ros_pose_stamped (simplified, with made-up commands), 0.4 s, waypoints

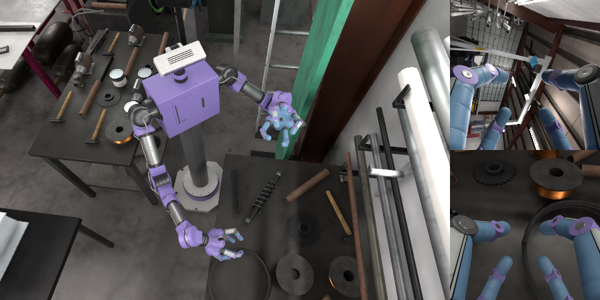R 776 -169 994, 47 65 -60, 34 -76 -56, 70, tips 0 -45 179, 44 0 179, 0 44 179, -44 0 179. L 584 166 1478, 69 -66 32, 51 74 44, 77, tips 0 49 179, 48 0 179, 0 -48 179, -48 0 179. Camera 975 -352 2390, -43 27 -86, 55 84 -1
right_pose: {position: {x: 0.7761, y: -0.1691, z: 0.9944}, orientation: {x: -0.890, y: -0.078, z: -0.292, w: 0.340}}
right_gripper: {position: 0.0696}
right_thumb: {thumb_x: 0.0000, thumb_y: -0.0447, thumb_z: 0.1787}
right_index: {index_x: 0.0444, index_y: 0.0000, index_z: 0.1790}
right_middle: {middle_x: 0.0000, middle_y: 0.0445, middle_z: 0.1790}
right_ring: {ring_x: -0.0444, ring_y: 0.0000, ring_z: 0.1790}
left_pose: {position: {x: 0.5844, y: 0.1657, z: 1.4784}, orientation: {x: 0.340, y: 0.475, z: -0.116, w: 0.803}}
left_gripper: {position: 0.0775}
left_thumb: {thumb_x: 0.0000, thumb_y: 0.0487, thumb_z: 0.1791}
left_index: {index_x: 0.0484, index_y: -0.0001, index_z: 0.1786}
left_middle: {middle_x: 0.0000, middle_y: -0.0484, middle_z: 0.1786}
left_ring: {ring_x: -0.0484, ring_y: 0.0000, ring_z: 0.1786}

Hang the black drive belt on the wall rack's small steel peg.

right_pose: {position: {x: 0.7810, y: -0.1503, z: 0.9800}, orientation: {x: -0.893, y: -0.093, z: -0.280, w: 0.339}}
right_gripper: {position: 0.0700}
right_thumb: {thumb_x: 0.0000, thumb_y: -0.0451, thumb_z: 0.1790}
right_index: {index_x: 0.0448, index_y: 0.0000, index_z: 0.1791}
right_middle: {middle_x: 0.0000, middle_y: 0.0448, middle_z: 0.1791}
right_ring: {ring_x: -0.0448, ring_y: 0.0000, ring_z: 0.1791}
left_pose: {position: {x: 0.5839, y: 0.1560, z: 1.4835}, orientation: {x: 0.372, y: 0.482, z: -0.174, w: 0.774}}
left_index: {index_x: 0.0487, index_y: 0.0000, index_z: 0.1787}
left_middle: {middle_x: 0.0000, middle_y: -0.0487, middle_z: 0.1787}
left_ring: {ring_x: -0.0487, ring_y: 0.0000, ring_z: 0.1787}
